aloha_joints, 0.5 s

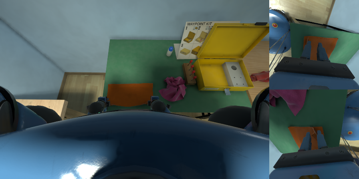R joints -33 -34 125 -14 -70 -55, 300 -135 44, 43 0 -90, -90 -1 -43, 24. L joints -1 -39 128 0 -64 -88, 293 214 48, 43 0 -90, 90 2 43, 24. Torso joints 714. Base. Head 0 69. Camera 86 0 834, 36 0 -93, 0 -100 0
[-0.012, -0.680, 2.232, -0.002, -1.112, -1.543, 0.25, -0.574, -0.589, 2.180, -0.252, -1.221, -0.962, 0.25, 0.714, 0.000, 0.000, 0.000, 0.002, 1.201]

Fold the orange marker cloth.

[0.065, -0.649, 2.309, 0.023, -1.307, -1.229, 0.45, -0.684, -0.302, 2.100, -0.222, -1.515, -1.295, 0.42, 0.714, 0.000, 0.000, 0.000, 0.002, 1.201]
